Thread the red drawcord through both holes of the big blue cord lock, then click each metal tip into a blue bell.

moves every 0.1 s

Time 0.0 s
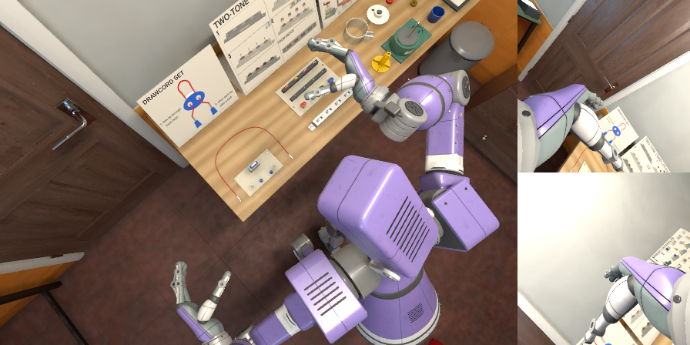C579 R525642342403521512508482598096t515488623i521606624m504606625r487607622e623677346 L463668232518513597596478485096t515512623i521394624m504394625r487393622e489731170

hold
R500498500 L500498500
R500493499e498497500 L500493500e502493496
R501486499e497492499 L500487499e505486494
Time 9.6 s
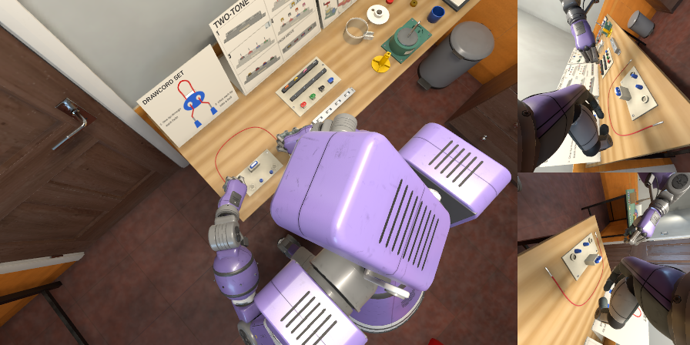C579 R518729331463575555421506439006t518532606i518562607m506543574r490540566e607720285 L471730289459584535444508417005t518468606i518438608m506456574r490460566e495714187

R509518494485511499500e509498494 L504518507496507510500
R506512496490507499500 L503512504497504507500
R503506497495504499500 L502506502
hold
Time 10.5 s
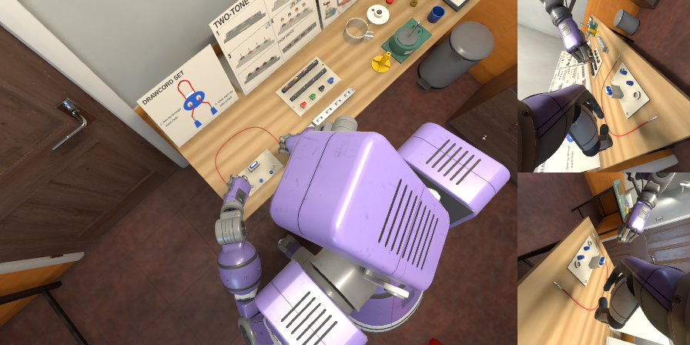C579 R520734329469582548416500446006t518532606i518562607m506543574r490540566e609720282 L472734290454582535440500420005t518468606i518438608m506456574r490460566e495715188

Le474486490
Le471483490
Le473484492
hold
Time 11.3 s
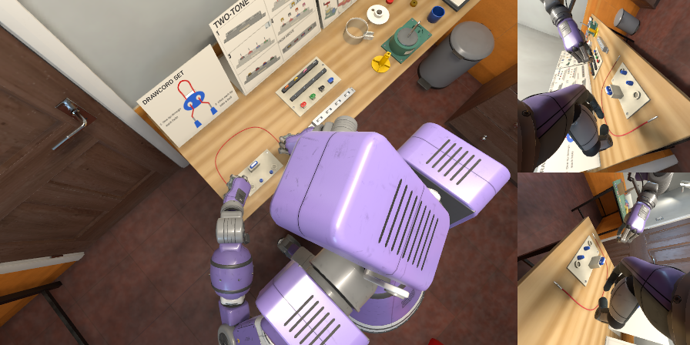C579 R520734329469582548416500446006t518532606i518562607m506543574r490540566e609720282 L472734290454582535440500420005t518468606i518438608m506456574r490460566e482707184

hold
Re509497511
Re521491526
Re527487535
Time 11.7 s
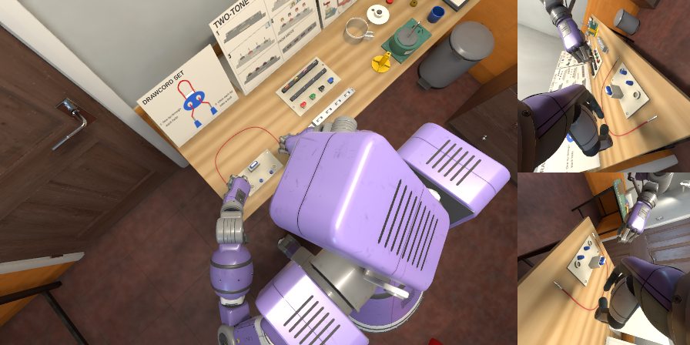C579 R520734330469582549416501446006t518532606i518562607m506543574r490540566e613718287 L472734290454582535440500420005t518468606i518438608m506456574r490460566e482707184

Re525484536
Re522482537
Re520479538
R500500500e516479536
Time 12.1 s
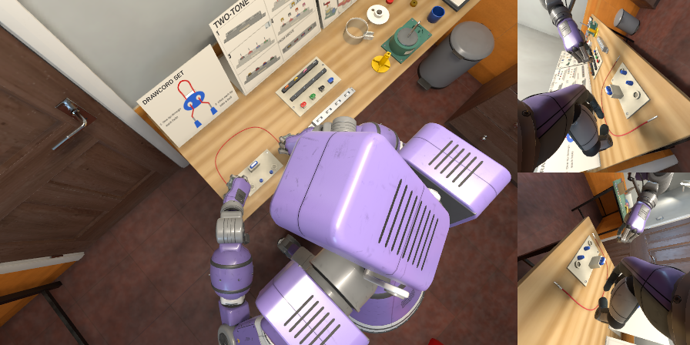C579 R520734329469582549416501446006t518532606i518562607m506543574r490540566e623711303 L472734290454582535440500420005t518468606i518438608m506456574r490460566e482707184

Re514477536
Re511477533
R500500500e507482524
Re503492511
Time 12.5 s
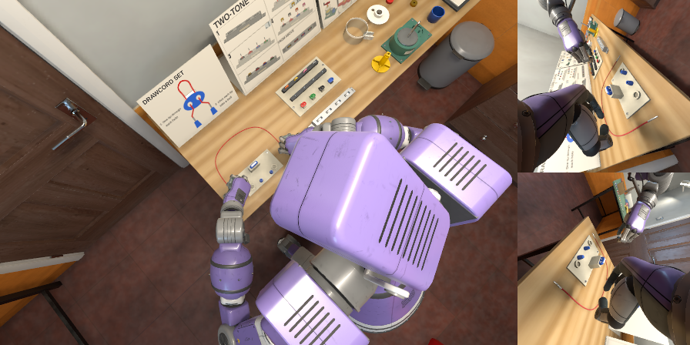C579 R520734330469582549416500446006t518532606i518562607m506543574r490540566e627702316 L472734290454582535440500420005t518468606i518438608m506456574r490460566e482707184

hold
hold
hold
R501513497494498496500 L501513497496504494500
R502527494489497492500 L501527494493507488500
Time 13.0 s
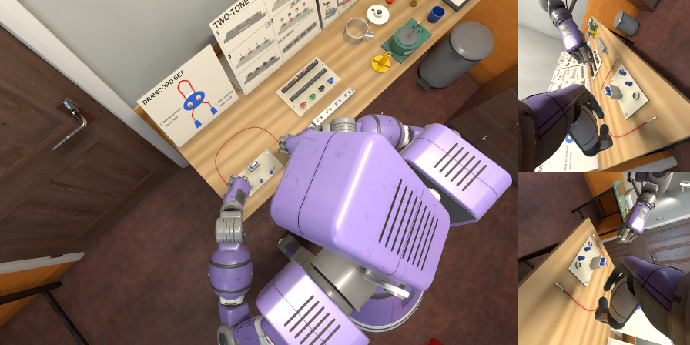C579 R521736329470584545416500445006t518532606i518562607m506543574r490540566e627702317 L473736289458584534438500422005t518468606i518438608m506456574r490460566e480706184

R501531494487497491500 L501530494492507486500
R501528495487497490500 L501528495491507486500
R501524497487497490500e486501511 L501524497492508486500
R501522498487497491500e485500511 L500522497492508485500
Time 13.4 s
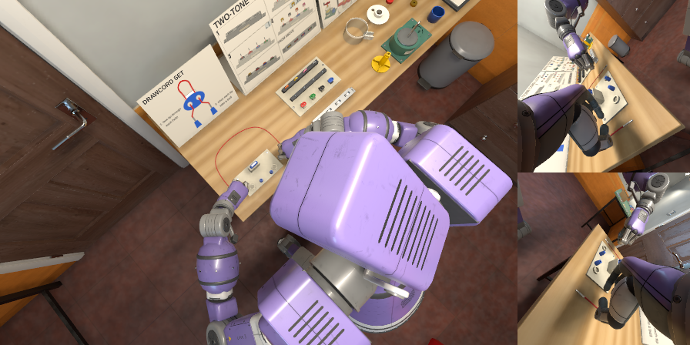C579 R522749326482594527419501441006t518532606i518562607m506543574r490540566e621703321 L474749287480594526430505429005t518468606i518438608m506456574r490460566e474704187

R500519499487497491500 L499519498491507485500
R500517499487497490500 L500517499491507485500
R500515500487497490500 L500514500492508486500
R499512501488497491500 L499511501493507487500
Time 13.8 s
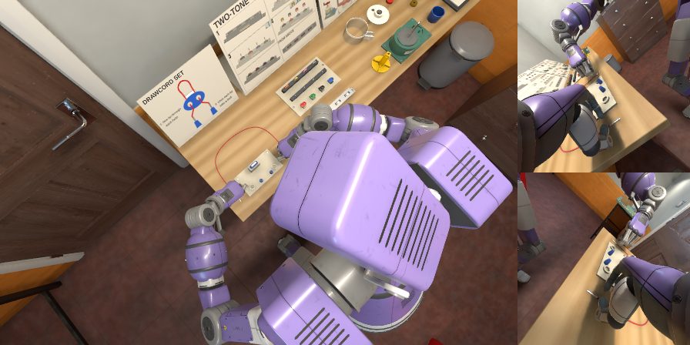C579 R522756325494600508422501437006t518532606i518562607m506543574r490540566e614704324 L475756286503599515424512436005t518468606i518438608m506456574r490460566e471704195

R499509500491498494500 L499509501495505491500
R500505500496499498500 L500506500497502496500
R501503500 L501503499
R500501500
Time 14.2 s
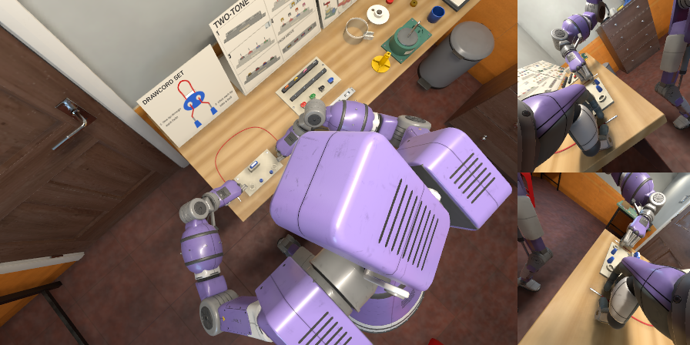C579 R522759325500600500423499436006t518532606i518562607m506543574r490540566e610705325 L475759286512599509423515438005t518468606i518438608m506456574r490460566e470705200

hold
hold
hold
R500501500 L501501501500501500500
R500502499t500503500i500498500 L501502501500502500500t500498500i500502500
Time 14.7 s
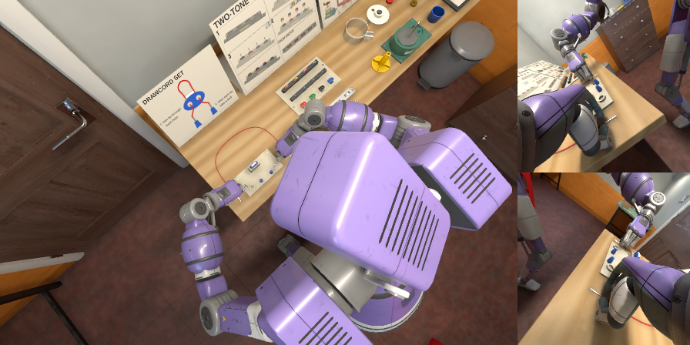C579 R522759325499600500423499436006t518532606i518562607m506543574r490540566e610705325 L475759286512599509422515439005t518468606i518438608m506456574r490460566e470705201

R500502499t500505500i501496501 L501502501500502500500t499496501i500505501
Ri501496500 Lt500496501
Ri501495500 Li501505500
Ri500495500 Li501506499
